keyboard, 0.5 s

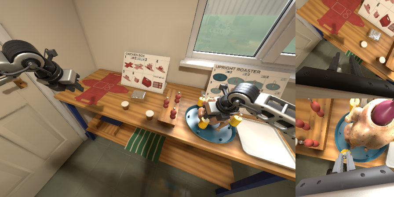R 294 397 321, -1 93 36, 100 0 2, 11. L -323 273 379, -2 86 50, 100 0 3, 30. Base. Head 6 41. Camera 557, 0 66 75, 100 0 0

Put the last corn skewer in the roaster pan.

R> a3 f20 w1 x1
